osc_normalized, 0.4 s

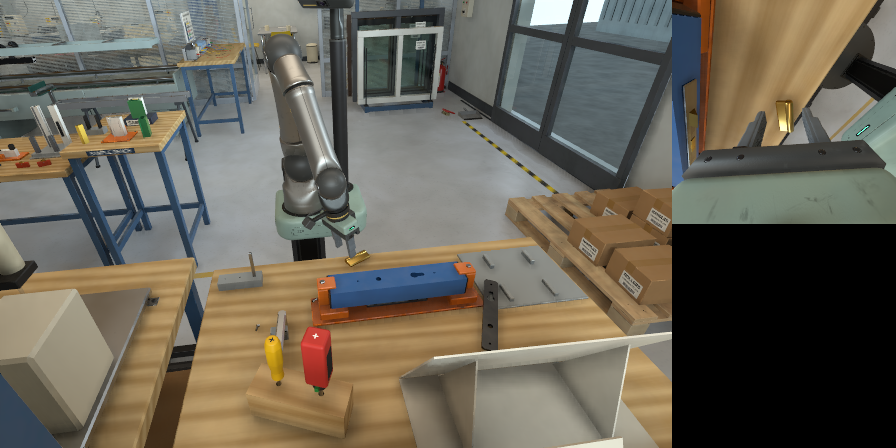R 371 103 68, -9 15 -98, -87 -50 0, 52. Base. Camera 1235 -1 716, -83 8 -54, 12 99 -4

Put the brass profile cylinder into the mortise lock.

[-0.014, 0.024, -0.177, 0.000, 0.000, 0.000, 0.06, 0.000, 0.000, 0.000]
